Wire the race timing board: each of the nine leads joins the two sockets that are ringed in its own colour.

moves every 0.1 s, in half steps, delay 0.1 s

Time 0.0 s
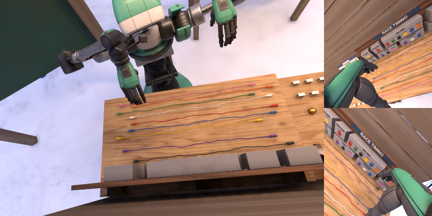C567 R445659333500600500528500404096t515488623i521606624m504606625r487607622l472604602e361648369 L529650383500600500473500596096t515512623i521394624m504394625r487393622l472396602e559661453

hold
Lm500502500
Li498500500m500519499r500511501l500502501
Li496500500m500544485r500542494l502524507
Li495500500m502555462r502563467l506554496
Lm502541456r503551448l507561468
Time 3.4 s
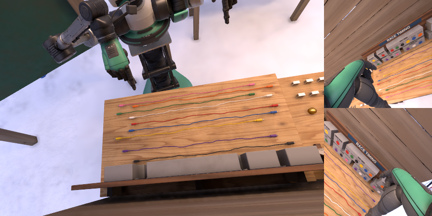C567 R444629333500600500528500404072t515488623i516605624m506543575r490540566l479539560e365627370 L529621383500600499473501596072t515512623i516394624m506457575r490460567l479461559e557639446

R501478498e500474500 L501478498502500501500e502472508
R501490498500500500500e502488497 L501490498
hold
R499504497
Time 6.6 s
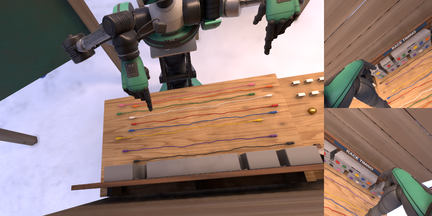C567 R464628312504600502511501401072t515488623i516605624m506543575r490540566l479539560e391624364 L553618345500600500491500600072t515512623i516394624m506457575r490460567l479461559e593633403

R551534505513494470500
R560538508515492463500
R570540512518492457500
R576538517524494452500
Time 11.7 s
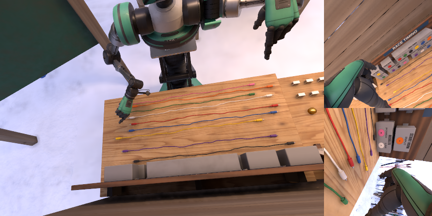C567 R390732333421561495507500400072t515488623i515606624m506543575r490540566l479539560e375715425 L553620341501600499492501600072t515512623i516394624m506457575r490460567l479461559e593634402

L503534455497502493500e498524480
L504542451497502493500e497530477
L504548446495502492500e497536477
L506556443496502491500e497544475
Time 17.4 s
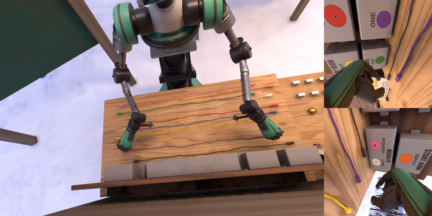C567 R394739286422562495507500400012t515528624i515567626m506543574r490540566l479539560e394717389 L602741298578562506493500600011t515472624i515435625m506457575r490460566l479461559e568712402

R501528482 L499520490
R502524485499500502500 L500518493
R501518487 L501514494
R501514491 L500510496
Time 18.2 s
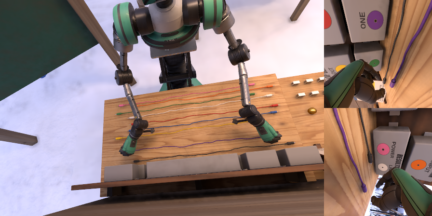C567 R395747280421561495507500400013t515527624i515567626m506543574r490540566l479539560e398716385 L603747295578562506493500600013t515473624i515434625m506457575r490460566l479461560e566713400

hold
L500500500
R500502500t500501500i500498500 L502504501
R500512500 L507512504t501495499i501503499m500500499r500500499l500500499
R500520500 L510520506t501499500i500499500r500501500l500499500
R501526503501498498500 L510524506501500498500t501497500i500501500r499500500l500499500
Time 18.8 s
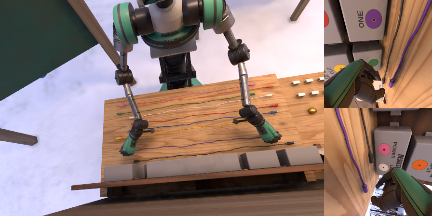C567 R395749280421561495507500400011t515528624i515565626m506543574r490540566l479539560e398717386 L603749296578562506493500600011t515471624i516435624m506457574r490460566l479461559e566713400

R501526503 L509526505t500493498i500506499m500500498r500500498l500500499
R500526500 L503528502t501486496i502513496m500500497r500500497l500500497
R500524500 L502526501t499502501i499498501m500500501r500500501l500501500
R500520500 L500524500i499495502r500500502
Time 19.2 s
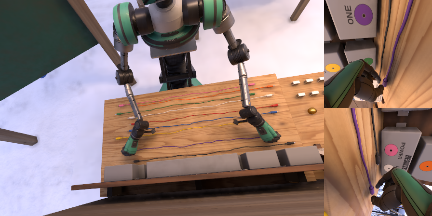C567 R395754280422562494508500400011t515528624i515565626m506543574r490540566l479539560e399717386 L605755296579561506493499600000t516462622i517443623m506457572r490460564l478461557e566713401

R500516500t500504500i500494500 L500518500i499496503
R500510500t500505500i500493500 L502512501t501503501i500503501
Rt500505500i500493500 Li500505500
Rt500505500i501492499 L502504501500500500500i501507500
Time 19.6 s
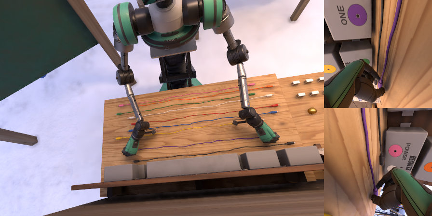C567 R395757280422562494508500400005t515532624i515561626m506543574r490540566l479539560e400717386 L605757296579561506493500600009t515471625i515438626m506457574r490460566l478461559e565714400

Rt500505500i501491499 Li501507500
Rt500502499i501494498 Li501507500
Rt501508497i502488496m500500498r500500498l500500499 Lt500497500i501508499
Rt502515494i503482493m500500497r500500497l501500497 L501504503t501490498i502511497m500500499r500500499
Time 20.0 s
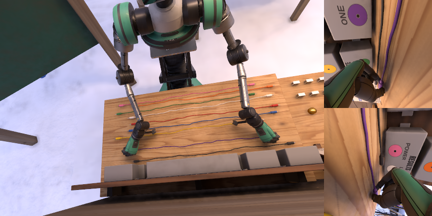C567 R395757280422562494508500400003t515533625i515559627m506543574r490540566l479539560e400717386 L605757296579561505493500600007t515471625i516442627m506457574r490460566l478461559e565714400

R500498500t502518493i503481492m500500497 L501500503t502483496i503517494m500500497r500500497l501499498
R499488502t502517494i504480492m500500497r500500497l501501497 L501488503t502480493i504521491l501499497
R500474500t502515495i503482493m500500497r500500497l501500497 L499476502t502481494m500500497r500500497
R504460500t501510497i502488496m500500497l500500498 L496462500t502485495i503515494m500500497r500500497l501499498
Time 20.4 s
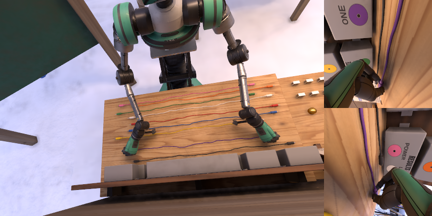C567 R395756281422562494508500400001t515534624i517557626m506544571r490540562l479540556e399717386 L605756296579561506493500600003t515468625i516445626m506457572r490460563l479460557e565714401

R509456501t501508498i499491497m500500497r500500497l500500498 L492458502t501490498i501510497m500500497r500500497l501499498
R512460503m500500497l500500498 L488458500m500500497r500500497l500500498
R512468503t502509498m500500497r500501497l500501498 L488468500i501511496m500500497r500500497l500500498
Rm500500497 L492482498i502511496m500500497l500500498
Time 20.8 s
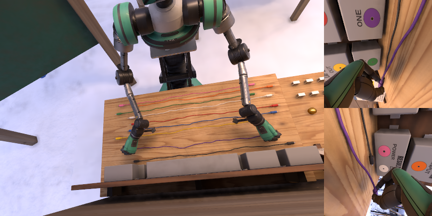C567 R396748281422562494508500400002t515533624i516557626m506544567r490540559l479540554e399717386 L603749297579561506493500600003t514468625i516444627m506456568r490460561l479460555e566713401

R503494499 L498494499
Rm500501498r499501499l500501499 Lm500499498r500499499l500499498
hold
hold
R516494505500494500500r500502499 L488500500503508499500t502490497m500500499r499499499
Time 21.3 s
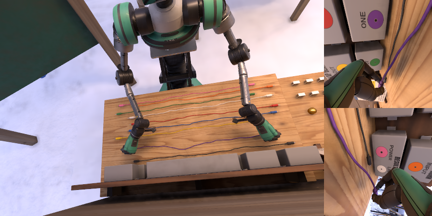C567 R397746281422562494508500400003t515533624i516557626m506545564r490541557l478541552e399717385 L603747296579561506493500600004t514469625i516445626m506455565r490459558l478459552e566713401

R540486510502484501500e492502509 L472502500505522496500e517498519
R567482517502474504500e490504513 L462502501506532494500
R582482519502466504500 L464502502509536493500i502510497r500499499
R589486518503462502500 L467502501509536493500t502489497
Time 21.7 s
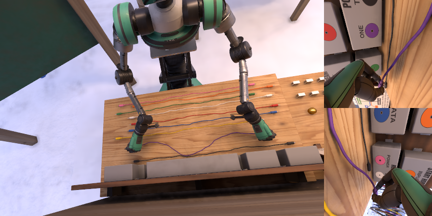C567 R407743282422561484521501402003t515533624i516557626m506545564r490543556l478541552e398717387 L597747296581559495509496600004t515469625i516445626m506455564r490459557l478459551e569713404

R588492517505460503500t501511497i502489497 L468502499509536493500r500499499
R583496517504460505500t501510497i502490497 L468502499508534495500
R580496515504460505500t501509497i501491497 L469502500508534495500
R578498514503460502500i501491497 L471502501508536495500
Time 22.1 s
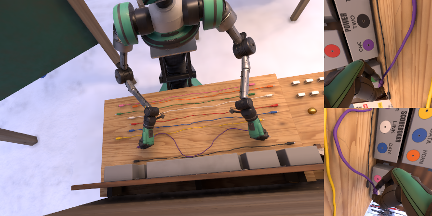C567 R425742285428559464547505412003t515534624i516557626m506545564r490543556l478541552e397719390 L590747295580556478533489594004t515468625i517445627m506456564r490458556l478459551e574711409

R575498515503460502500t501510497i501490497 L472502500509536493500i501511496
R573500514505460503500t502512497i502488496m500500499 L474500501509534493500
R573500514505458503500t502510497i502490497l500501499 L472500500508534495500i501510496
R572498513503458502500t502512497i502488496 L473500498508536495500t502489497i501511496
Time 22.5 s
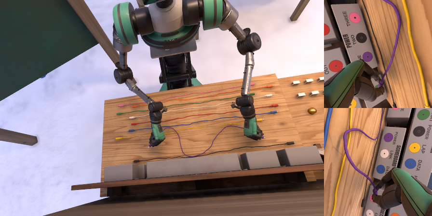C567 R441741287439559447570509429003t515533624i516557626m506545563r490543556l478541552e396719390 L584748294575554462555482582004t515469625i516445626m506456564r490458556l478459551e579707411

R572498513503460502500t502514496i502487495 L473500498509536493500
R573500511503460502500t502515495i502485494 L475500499510536494500t502487497i502513496m500500499
R573500511505460503500t502517494i503483494 L473500498509534496500t502489497i502511496r500499499
R573502511505460503500t502519493i503482493 L474500496508534495500t502487497i502513496
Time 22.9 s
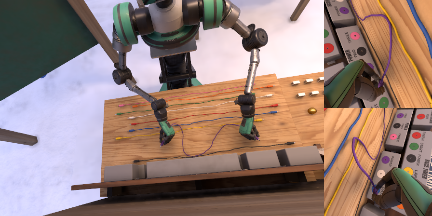C567 R457741289456559433587511453002t515534624i516557626m506545563r490543556l478542551e395717388 L578748293566554447573474564003t515468625i516445626m506455563r490458556l478459551e585701412

R575502510504460505500 L473500495508536495500t502489497i502511496m500499499
R578504509502460504500t502518494 L474500496509536493500t502487496i502513495
R582504507503460502500t502517494 L474500496509536493500t502486496i503515495l500499500
R582512500505460503500 L472500493509536493500t502487496i502512495
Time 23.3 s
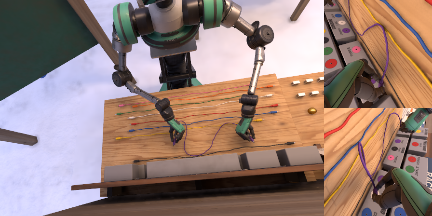C567 R474741290474559424597515479002t515534624i516557626m506545563r490543556l478542551e397714383 L572748292553555435585468542004t515468625i516445626m506455562r490457556l478459551e589695409

R578520491505458503500 L472500488510536494500t502486496i502514495
R557528471503466502500 L474500482509534496500t502484495i502516494
R528528449503478499500 L479498473508534495500t502482494i503518493
R509520442503488499500 L486498468505526496500t502484495i503516494
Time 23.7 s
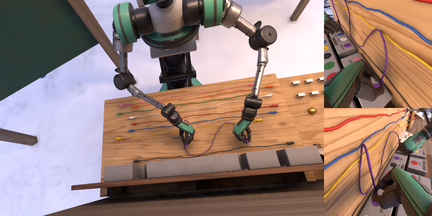C567 R489746287493561421598518505002t515534624i516557626m506545563r490543556l478542551e402710375 L566749289539557428591462519004t515468625i516445626m506455562r490457556l478458551e589691404

R501508447 L494498466504514498500t502490497i502511496
R501502468 L498498476i502510497
Rt502515495i503484494r500500499 Lm500501501
Rt502510497i502490496
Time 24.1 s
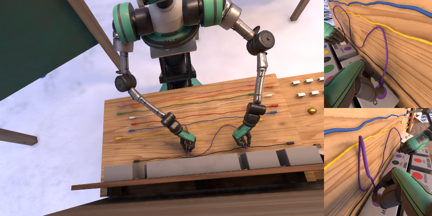C567 R490748278496562421598517508002t515534624i516557626m506545563r490543556l478542551e407705369 L564749283533559426591461509004t515468625i516445626m506455562r490457556l478458551e585691398

R499498502t502508497i502491497 Lt501491497r500500501l501501500
R500498500i501491497
Rr500500501l501499501
R501500498t501509498m500500501 L501500498
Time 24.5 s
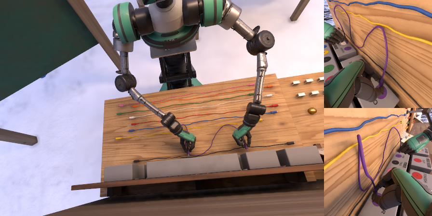C567 R490748278496562421598517508003t516533624i516557626m506545563r490543556l478542551e407705369 L565748283533559426591461509004t515468624i517444627m506455563r490457557l479459551e585691397

R501498491 L502500492500502500500
R502494485500498500500 L505500484500506500500
R501492482 L507500481500506500500
R503494483 L506500482500504500500
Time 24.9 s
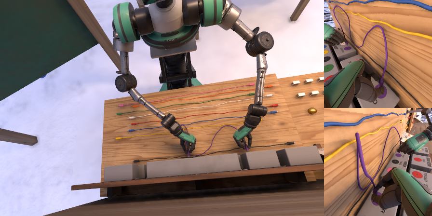C567 R490747275496562421598517509003t516533624i516557626m506545564r490543557l479541551e408704368 L565749281531559425592461507004t515468624i517444627m506455563r490457557l479459551e584691396

hold
hold
hold
hold
